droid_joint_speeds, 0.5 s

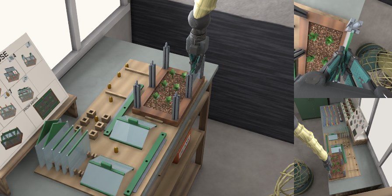R joints 151 20 -32 129 1 -17 79, 463 -519 146, -1 0 -100, -89 45 1, 3. Torso joints 635. Camera 701 896 1188, -2 -76 -65, -100 3 -1

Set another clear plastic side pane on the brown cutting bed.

[0.00, 0.01, 0.00, 0.00, 0.00, 0.00, 0.00, 0.86, 0.000]
